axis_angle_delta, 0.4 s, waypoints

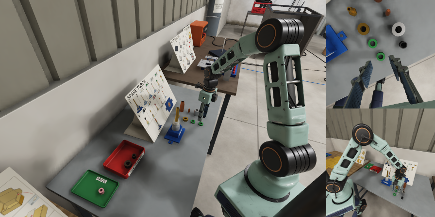R 484 -100 73, 0 0 -100, 39 -92 -1, 48. Base. Camera -54 491 721, 68 -40 -62, -49 -87 3

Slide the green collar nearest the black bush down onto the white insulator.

position: 0.1 0.0 -4.9; rotation: -0.47 -0.88 0.01 0.4
base: 0.0 0.0 0.0
